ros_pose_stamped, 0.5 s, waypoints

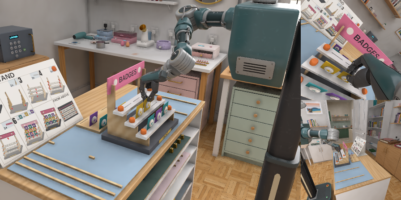R 422 6 171, 16 -8 -98, 99 -3 17, 0, tips 15 40 124, 23 52 125, 6 53 124, -10 43 56, -22 42 51. Base. Camera -57 938 624, 41 -82 -40, -89 -46 4
pose: {position: {x: 0.4223, y: 0.0063, z: 0.1708}, orientation: {x: 0.718, y: 0.690, z: 0.032, w: 0.084}}
gripper: {position: 0.0000}
thumb: {thumb_x: 0.0146, thumb_y: 0.0398, thumb_z: 0.1235}
index: {index_x: 0.0235, index_y: 0.0519, index_z: 0.1250}
middle: {middle_x: 0.0064, middle_y: 0.0527, middle_z: 0.1242}
ring: {ring_x: -0.0099, ring_y: 0.0430, ring_z: 0.0561}
little: {little_x: -0.0219, little_y: 0.0419, little_z: 0.0510}
base: {forward: 0.0000, left: 0.0000, turn_left: 0.000}

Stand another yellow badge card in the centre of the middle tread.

pose: {position: {x: 0.4223, y: 0.0058, z: 0.1706}, orientation: {x: 0.719, y: 0.689, z: 0.043, w: 0.077}}
thumb: {thumb_x: 0.0159, thumb_y: 0.0500, thumb_z: 0.1201}
index: {index_x: 0.0217, index_y: 0.0461, index_z: 0.1227}
middle: {middle_x: 0.0054, middle_y: 0.0477, middle_z: 0.1212}
ring: {ring_x: -0.0100, ring_y: 0.0432, ring_z: 0.0560}
little: {little_x: -0.0214, little_y: 0.0416, little_z: 0.0511}
base: {forward: -0.0001, left: 0.0005, turn_left: 0.000}
